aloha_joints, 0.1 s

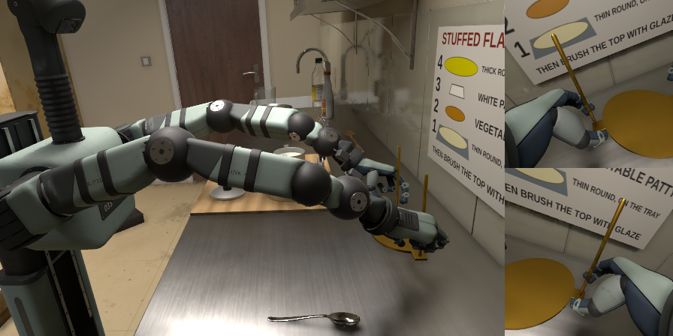R joints 112 -7 -24 45 -30 -7 54, 770 -128 35, 24 47 -85, 96 -24 14, 39, tips 13 14 104, 20 65 106, 5 65 105, -8 34 56. L joints 105 5 57 41 29 -7 -15, 768 40 36, 24 -47 -85, -96 -21 -15, 39, tips 13 -14 104, 20 -65 106, 5 -65 105, -8 -34 56. Torso joints 640. Base. Camera 559 -727 418, -12 93 -35, 99 10 -9
[1.829, 0.083, 0.989, 0.721, 0.498, -0.115, -0.258, 0.49, 0.013, -0.014, 0.104, 0.020, -0.065, 0.106, 0.005, -0.065, 0.105, -0.008, -0.034, 0.056, 1.962, -0.129, -0.413, 0.791, -0.520, -0.129, 0.935, 0.49, 0.013, 0.014, 0.104, 0.020, 0.065, 0.106, 0.005, 0.065, 0.105, -0.008, 0.034, 0.056, 0.640, 0.000, 0.000, 0.000]

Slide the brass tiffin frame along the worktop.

[1.857, 0.130, 1.004, 0.853, 0.507, -0.041, -0.233, 0.49, 0.013, -0.013, 0.104, 0.020, -0.065, 0.106, 0.005, -0.066, 0.105, -0.008, -0.034, 0.056, 2.017, -0.170, -0.421, 0.922, -0.521, -0.061, 0.921, 0.49, 0.013, 0.013, 0.104, 0.020, 0.065, 0.106, 0.005, 0.066, 0.105, -0.009, 0.034, 0.056, 0.640, 0.000, 0.000, 0.000]
